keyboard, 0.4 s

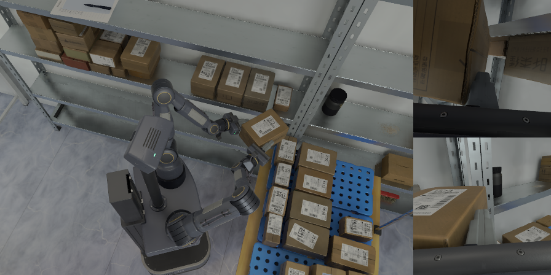R 357 1453 779, 73 -3 68, 68 -1 -73, 0. L 240 1447 901, 86 34 37, -42 7 91, 0. Base. Camera 2583, 2 87 49, 100 -2 0

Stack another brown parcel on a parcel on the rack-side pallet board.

B 17 -2 -2.5
